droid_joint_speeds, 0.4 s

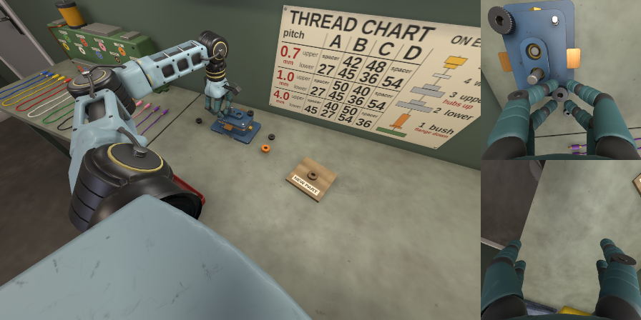R joints 168 50 -147 116 -47 87 172, 375 -249 270, -1 0 -100, 66 75 -1, 112, tips 19 -66 131, 19 66 131, -19 66 131, -19 -66 131. L joints 47 83 -44 89 -95 94 -162, 429 515 87, 0 0 -100, -97 -24 0, 9, tips 18 14 131, 19 -11 130, -19 -13 131, -19 13 131. Torso joints 683. Base. Head 47 52. Camera 103 55 515, 42 44 -79, 73 -68 0

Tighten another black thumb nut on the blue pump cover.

[0.01, 0.00, 0.00, 0.00, 0.00, 0.00, 0.00, 0.00, 0.000, 0.000, 0.000, 0.000, 0.000, 0.000, 0.000, 0.000, 0.000, 0.000, 0.000, 0.000, 0.17, 0.03, -0.18, 0.02, 0.03, -0.01, 2.22, 0.88, 0.000, 0.000, 0.000, 0.000, 0.000, 0.000, 0.000, 0.000, 0.000, 0.000, 0.000, 0.000, 0.000, 0.000, 0.000, 0.000, 0.00, 0.00]
